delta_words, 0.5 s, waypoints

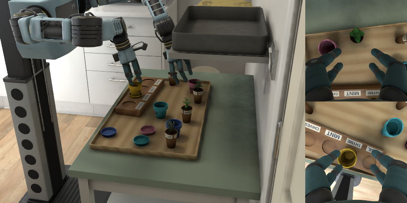R -84 581 1391, 29 96 2, 7 0 -100, 64, tips 19 -41 131, 19 40 131, -19 40 130, -19 -40 131. L 116 593 1419, 34 93 -13, -34 -1 -94, 62, tips 19 39 131, 19 -39 131, -19 -39 131, -19 39 131. Base. Camera 712, -1 45 90, 100 2 0

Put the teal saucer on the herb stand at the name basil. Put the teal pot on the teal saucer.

R right 16 down 26 near 142 ccw 29 open 1t500500500i500500500m500500500r500499500 L left 62 down 7 near 86 tipaway 2 cw 32 tipleft 2 open 1t500500500i500500500m500500500r500500500 B500500500
